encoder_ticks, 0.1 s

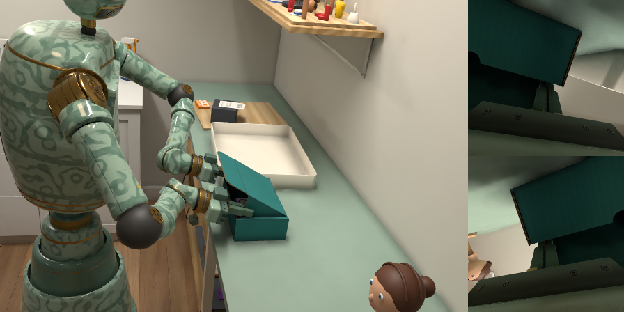R joints 44 49 -85 119 -12 -88 130, 501 -208 92, 97 -4 -24, 6 100 7, 2. L joints 71 8 -114 100 27 -123 160, 503 -6 94, 97 1 -24, -3 100 -8, 2. Torso joints 312. Base. Camera 204 -1236 784, 20 87 -44, 98 -18 10
2551,2608,1082,3401,1909,1047,3529,2,2851,2134,751,3184,2357,651,3865,2,312,0,0,2048

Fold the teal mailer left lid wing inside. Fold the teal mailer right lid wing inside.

2549,2606,1085,3398,1913,1043,3530,26,2848,2134,754,3181,2361,649,3865,0,312,0,0,2048
